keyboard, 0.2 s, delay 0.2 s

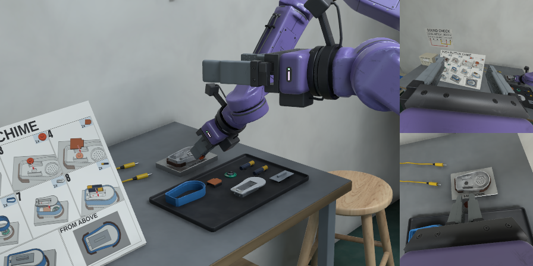R -26 623 1435, -51 71 48, 68 -1 73, 14. L 33 259 875, -85 8 52, 53 17 83, 94. Base. Camera 684, -2 37 93, 100 4 0

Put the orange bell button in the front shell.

R> a8 f2 w9 x4
